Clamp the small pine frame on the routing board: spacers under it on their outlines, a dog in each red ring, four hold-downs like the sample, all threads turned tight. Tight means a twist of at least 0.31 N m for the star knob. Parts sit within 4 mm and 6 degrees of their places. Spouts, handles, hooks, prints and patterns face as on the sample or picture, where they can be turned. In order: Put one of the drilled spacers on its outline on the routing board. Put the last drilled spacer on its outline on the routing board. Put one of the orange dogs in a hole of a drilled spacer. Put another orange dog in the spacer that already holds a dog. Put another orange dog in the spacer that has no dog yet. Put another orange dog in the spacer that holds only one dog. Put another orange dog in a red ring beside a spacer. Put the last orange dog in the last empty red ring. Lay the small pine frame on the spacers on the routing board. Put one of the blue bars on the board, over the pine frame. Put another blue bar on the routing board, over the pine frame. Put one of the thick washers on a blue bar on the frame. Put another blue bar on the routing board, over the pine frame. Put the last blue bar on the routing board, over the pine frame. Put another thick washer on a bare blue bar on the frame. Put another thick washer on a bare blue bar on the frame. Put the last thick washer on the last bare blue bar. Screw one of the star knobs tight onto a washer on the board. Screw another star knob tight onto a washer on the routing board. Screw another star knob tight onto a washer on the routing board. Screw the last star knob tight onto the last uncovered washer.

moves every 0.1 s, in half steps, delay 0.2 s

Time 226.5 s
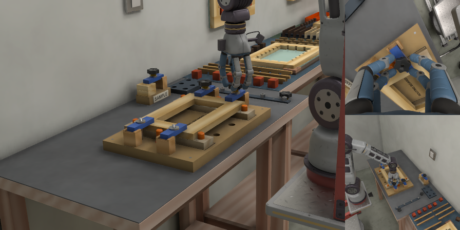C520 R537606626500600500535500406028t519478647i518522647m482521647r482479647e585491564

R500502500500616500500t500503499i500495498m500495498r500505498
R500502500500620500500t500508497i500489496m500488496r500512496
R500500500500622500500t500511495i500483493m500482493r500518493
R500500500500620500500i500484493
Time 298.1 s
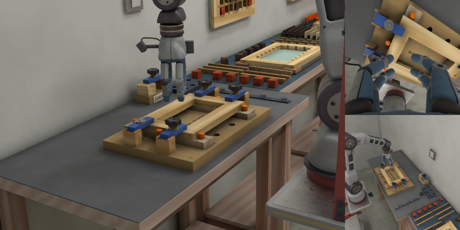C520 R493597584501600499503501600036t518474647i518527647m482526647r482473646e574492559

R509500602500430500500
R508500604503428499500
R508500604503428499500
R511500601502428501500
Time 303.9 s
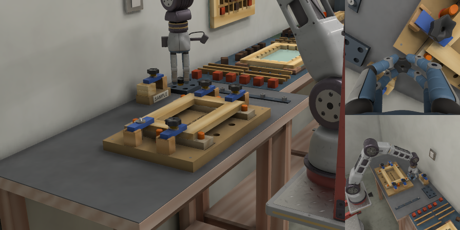C520 R496609654500600501507501400014t519485646i518515646m482516646r482485646e555506592

R459472399500456500500
R463476396498456499500
R468478394498456499500
R471480394497456501500
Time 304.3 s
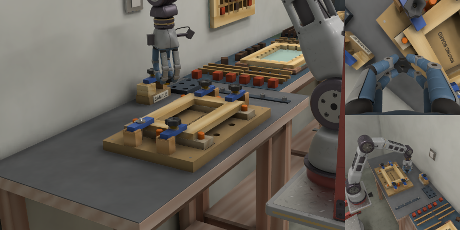C520 R486602634501600500539500408014t519485646i518515646m482516646r482485646e555502581

R474478393499456502500
R474480393500456500500
R474480393500456500500
R472482392498456499500
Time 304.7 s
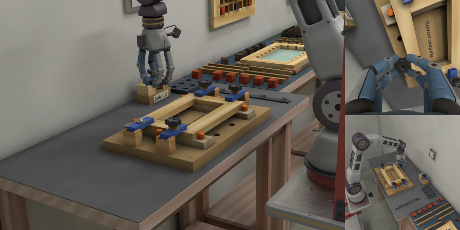C520 R480597612500600500566500425014t519485646i518515646m482516646r482485646e557498571

R472486392497458501500
R473496394498462499500
R480520414500474500500
R484546437500484500500
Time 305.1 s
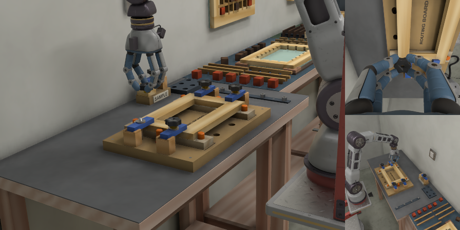C520 R474594589501600500586500450014t519485646i518515646m482516646r482485646e558497563

R492554468497492501500
R497544489
R500524500
hold
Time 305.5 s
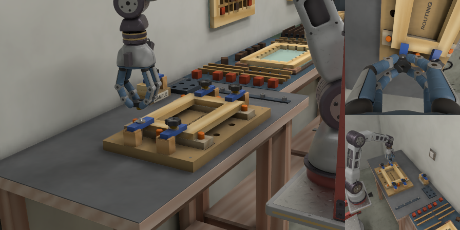C520 R470601575501600500593499463014t519485646i518515646m482516646r482485646e554498560

hold
hold
R502502501
R502504501
R500506500
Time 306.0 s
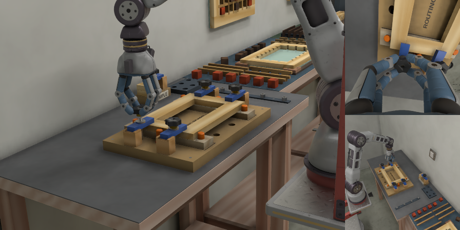C520 R470604575501600500593499463014t519485646i518515646m482516646r482485646e553498560

R500508500
R500510500
R500508500
R500506500
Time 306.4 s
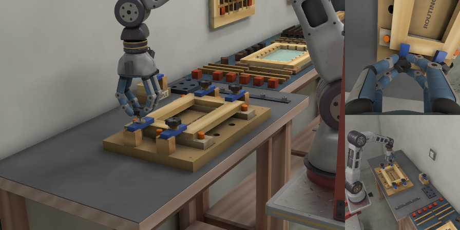C520 R471605575501600500593499463014t519485646i518515646m482516646r482485646e553499560

hold
hold
hold
R500500500500518500500
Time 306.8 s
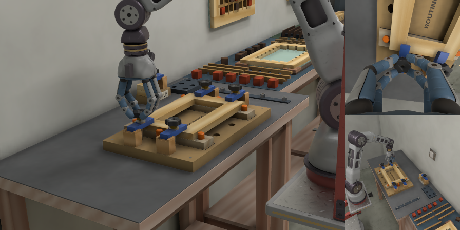C520 R471607575500600500593499463014t519485646i518515646m482516646r482485646e552499560

R500500500500544500500
R500500500500578500500
R500500500500604500500
R500500500500616500500
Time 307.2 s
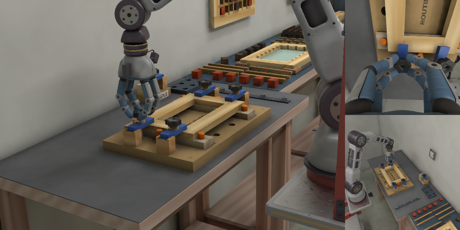C520 R471607575500600500586499450014t519485646i518515646m482516646r482485646e552499560

R500500500500620500500
R500500500500622500500i501484493m501485494r501515494
R500500500498622499500
R500500500498620499500i501484493m501485494r501515494
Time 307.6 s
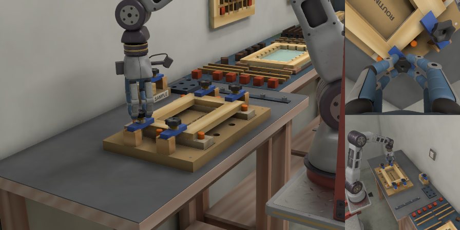C520 R471607575500600500525500403014t519485646i518515646m482516646r482485646e552499560

R500502500500620500500i501484493m501485494r501515494
R500502500501622498500i501484493m501485494r501515494
R500500500500622500500i501484493m501485494r501515494
R500500500500622500500i501484493m501485494r501515494
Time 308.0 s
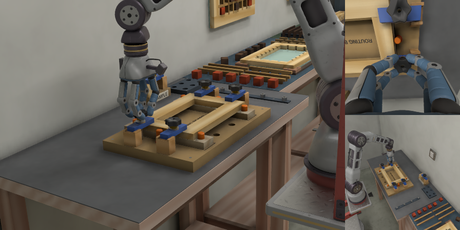C520 R471607575500600500433500426014t519485646i518515646m482516646r482485646e552499560

R500500500500620500500i501484493m501485494r501515494
R500500500498620499500i501484493m501485494r501515494
R500502500500622500500i501484493m501485494r501515494
R500502500500622500500i501484493m501485494r501515494
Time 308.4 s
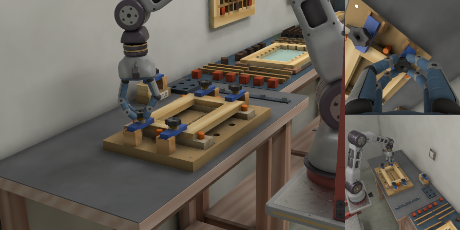C520 R471607575501600500400501504014t519485646i518515646m482516646r482485646e552499560

R500500500500622500500i502484494m502485495r502515494
R500500500500622500500i502484494m502485495r502515494
R500502500500620500500i502484494m502485494r502515494
R500502500500620500500i502484493m502485494r502515494
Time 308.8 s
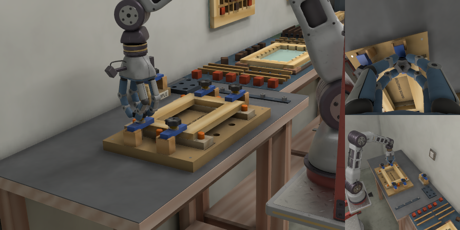C520 R471607575501600500440501580014t519485646i518515646m482516646r482485646e552499560

R500500500500622500500i502484493m502485494r502515494
R500500500500622500500i502484493m502485494r502515494
R500500500500620500500i502484493m502485494r502515494
R500498500500620500500i502484494m502485494r502515494
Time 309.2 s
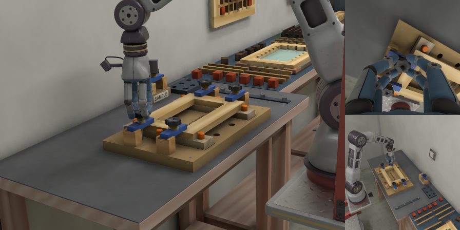C520 R471607575501600500522500597014t519485646i518515646m482516646r482485646e552499560

R500496500500622500500i502484494m502485494r502515494
R500496500500622500500i502484494m502485494r502515494
R500496500500614500500i502484493m502485494r502515494
R500496500500572500500i502484493m502485494r502515494
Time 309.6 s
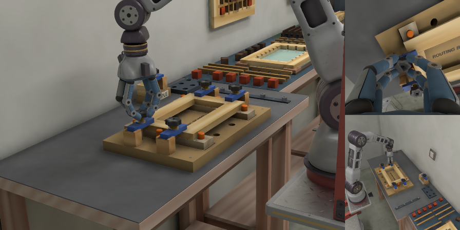C520 R471607575501600500589500545014t519485646i518515646m482516646r482485646e552499560

R500496500500528500500t499510496i502484493m502485494r502515494
Ri502484493m502485494r502515494
Ri502484493m502485494r502515494
R500500500i502484493m502485494r502515494
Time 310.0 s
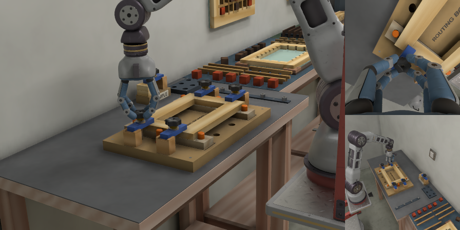C520 R471607575500600500600500504014t519485646i518515646m482516646r482485646e552499560

Ri502484493m502485494r502515494
Ri502484493m502485494r502515494
Ri502484494m502485494r502515494
Rt499509497i502486495m502487495r502513495
R500498500500498500500t500504499i501494498m501495498r501505498
R500496500500494500500t500499500i500500499m500501500r500499500
R500496500500484500500i500501500
R500496500500472500500
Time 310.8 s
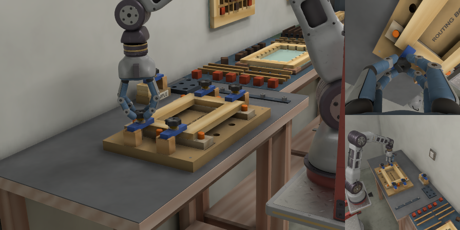C520 R471607575500600500600500504015t518484647i518516646m482516646r482484646e552499560

R500496500500440500500t500499500i500500499m500501500r500500499
R500498500500404500500t500498500i500501500m500502500r500498500
R500500500500384500500t500493500i500505500m500506500r500494500
R500500500500380500500t500490499i500509500m500510500r500491500
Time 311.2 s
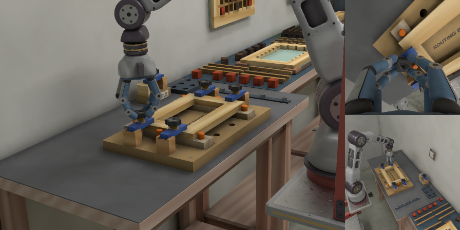C520 R471606575501600500593500537020t518483647i518518647m482518647r482482646e552499560

R500500500500378500500r500494500
R500500500500378500500t500497500i500504500m500503500
R500500500500378500500t500501500
R500500500499380502500i500499500
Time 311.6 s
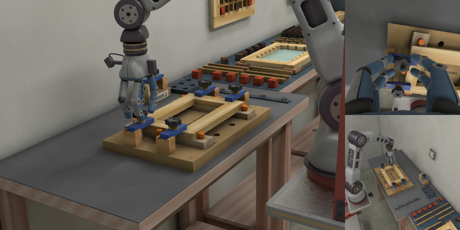C520 R471606575501600500532500595037t518473646i518526647m482527647r482474646e552499560

R500500500499380502500t500501500
R502500501500378500500
R500500500500378500500
R500500500500378500500
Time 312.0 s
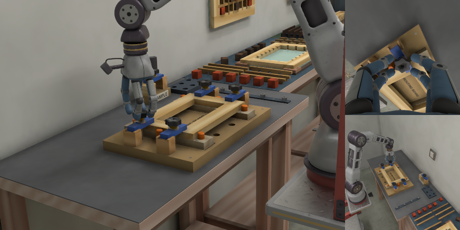C520 R470606575500600500457500590036t518474646i518526647m482526647r482474646e552499560

R500500500500378500500
R500500500500378500500
R500500500500380500500
R500500500500380500500
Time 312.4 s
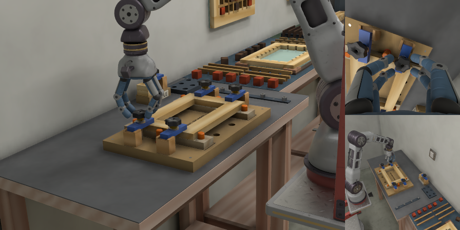C520 R471606575501600500401501513035t518474646i518526647m482526647r482474646e552499560

R500500500500378500500
R500500500500378500500
R500500500500378500500
R500500500500380500500
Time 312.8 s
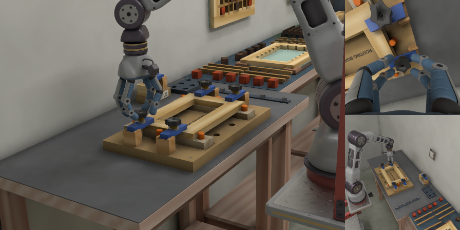C520 R471606575501600500426501432035t518474646i518526647m482526647r482474646e552499560

R500500500500380500500
R500500500500378500500
R500500500500378500500
R500500500500378500500
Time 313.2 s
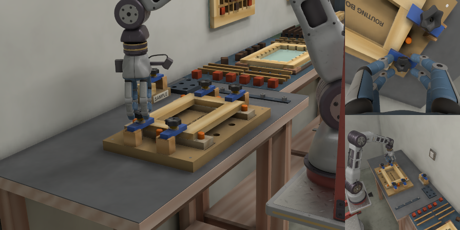C520 R471606575501600500505500400035t518474646i518526647m482526647r482474646e552499560

R500500500500378500500
R500500500500382500500
R500500500500418500500
hold
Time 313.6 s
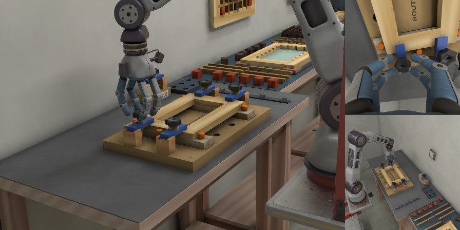C520 R471606575501600500580499440035t518474646i518526647m482526647r482474646e552499560

R500500500499494502500
hold
R500500500500500500500
Ri500499500m500499500
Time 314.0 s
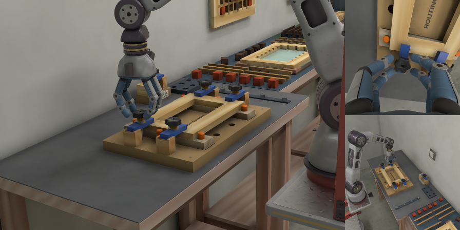C520 R471606575500600500593500463035t518474646i518526647m482526647r482474646e552499560

R500500500500504500500t500504500i500495500m500495500r500504500
R500500500500508500500t500507500i500492500m500492500r500507500
R500500500500522500500t500510500i500490500m500490500r500510500
R500500500500538500500t500501500i500498500m500498500r500502500
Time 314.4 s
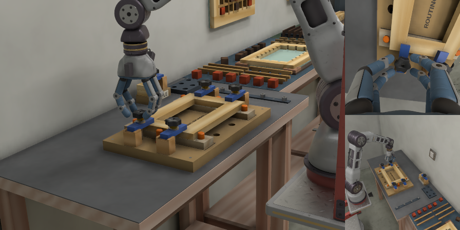C520 R471606575500600500592500461030t518477646i518523647m482524647r482476646e552499560

R500500500500568500500t500503499i500493498m500493498r500506498
R500502500500598500500t500507497i500488495m500488495r500511496
R500502500500616500500t500510496i500485493m500484493r500514494
R500500500500620500500i500487494m500486494r500513495
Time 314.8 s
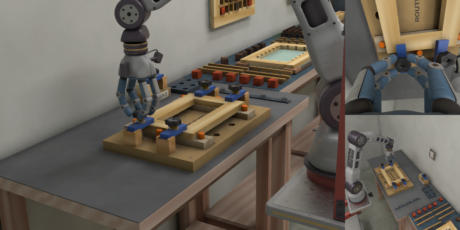C520 R471606575500600500571500430018t518482646i518516646m482518646r482483646e552499560

R500500500500620500500
R500498500500620500500i500488495m500487495
R500498500500620500500
R500500500498622499500
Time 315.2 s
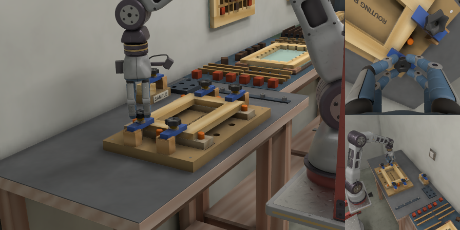C520 R471607575500600500493500400014t519484645i518515645m482516645r482484645e552499560

R500500500498622499500
R499500502500620500500
R500500500500620500500
R500500500500620500500
